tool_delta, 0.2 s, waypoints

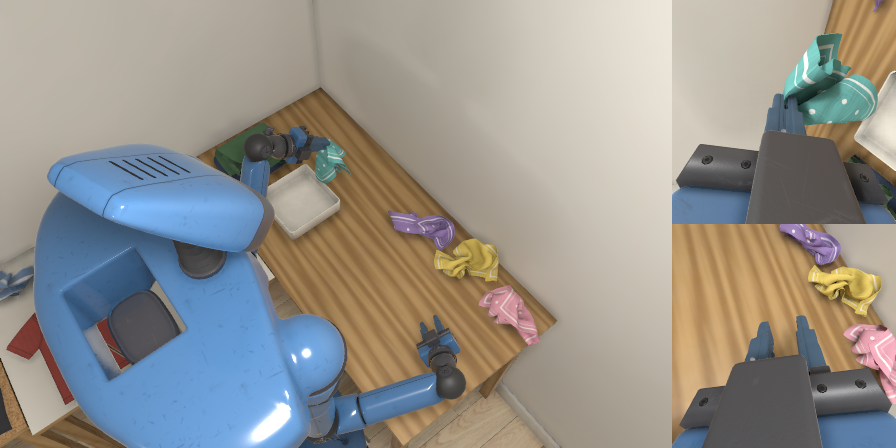R 185 1446 563, -7 53 85, 86 -39 32, 29. L -96 1251 1037, 72 52 47, -43 86 -28, 2. Base. Camera 2378, -4 85 52, 100 5 0

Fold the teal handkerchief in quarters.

R506512503504510506500 L537474507505504503503 B500500500
